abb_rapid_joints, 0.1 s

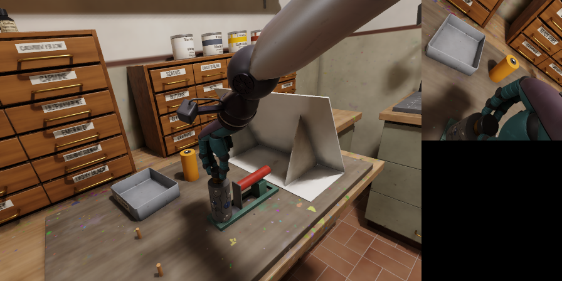R joints -31 5 -23 118 -17 23 28, 494 58 1025, -1 0 -100, 100 -9 -1, 21, tips 14 27 124, 25 63 126, 6 64 124, -10 43 56, -22 42 51. Torso joints 657. Base. Camera 164 295 1266, 76 -53 -38, -61 -79 -11
MoveAbsJ [-31.4,5.3,-23.1,117.7,-16.8,22.8,28.0], vmax, fine, tool0;
g_MoveTo 21.4;
Set_thumb [14.4,27.0,124.4];
Set_index [24.6,63.2,125.7];
Set_middle [5.6,63.6,124.4];
Set_ring [-10.1,43.3,55.8];
Set_little [-21.8,42.0,50.5];
Set_torso [657.4];
Set_base [0.0,0.0,0.0];

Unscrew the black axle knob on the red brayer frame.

MoveAbsJ [-11.4,5.1,-8.1,117.9,13.9,20.9,-18.4], vmax, fine, tool0;
g_MoveTo 6.7;
Set_thumb [16.8,45.1,119.5];
Set_index [22.5,52.0,123.0];
Set_middle [5.5,57.6,122.1];
Set_ring [-10.2,43.6,55.6];
Set_little [-21.4,42.0,50.5];
Set_base [0.0,0.1,0.0];
